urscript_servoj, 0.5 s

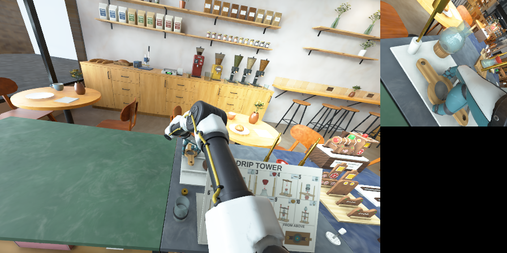R joints -54 132 64 117 -64 118, 424 -677 792, -5 10 -99, -57 -82 -5, 76, tips 15 2 124, 24 93 125, 6 94 125, -10 40 60, -21 40 54. Torso joints 204. Base. Head -57 23. Camera 131 -83 1323, 42 -77 -47, -83 -54 15
servoj([-0.9438, 2.3084, 1.1197, 2.0350, -1.1112, 2.0659])
rq_move(52)
set_thumb([0.015, 0.002, 0.124])
set_index([0.024, 0.093, 0.125])
set_middle([0.006, 0.094, 0.125])
set_ring([-0.010, 0.040, 0.060])
set_little([-0.021, 0.040, 0.054])
set_torso([0.204])
set_base([0.000, 0.000, 0.0000])
set_head([-0.9995, 0.3985])

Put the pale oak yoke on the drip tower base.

servoj([-0.6740, 2.2290, 1.2835, 1.8026, -1.1983, 2.0187])
rq_move(92)
set_thumb([0.016, 0.029, 0.123])
set_index([0.023, 0.080, 0.126])
set_middle([0.006, 0.081, 0.125])
set_ring([-0.011, 0.042, 0.057])
set_little([-0.021, 0.041, 0.052])
set_base([0.000, 0.000, 0.0004])
set_head([-0.9983, 0.3987])
